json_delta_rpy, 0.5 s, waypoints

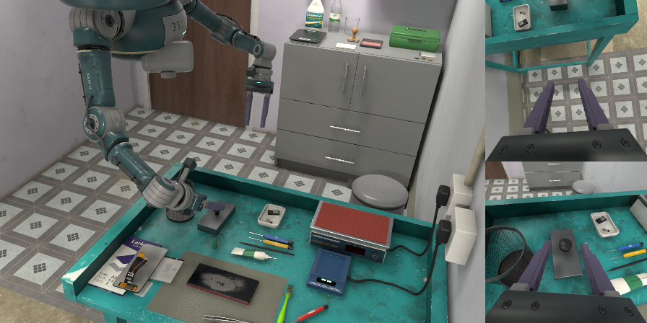R 326 -199 776, 22 77 -60, 96 -27 0, 52. L 321 152 853, 6 -44 -90, -100 1 -7, 42. Camera 718 -1080 1497, -28 80 -52, 93 35 4

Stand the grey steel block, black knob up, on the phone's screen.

{"right": {"position": {"x": 6.9, "y": 27.6, "z": -35.3}, "rotation": {"roll": -0.1, "pitch": 0.0, "yaw": 0.0}}, "left": {"position": {"x": -0.1, "y": 0.1, "z": -0.1}}}
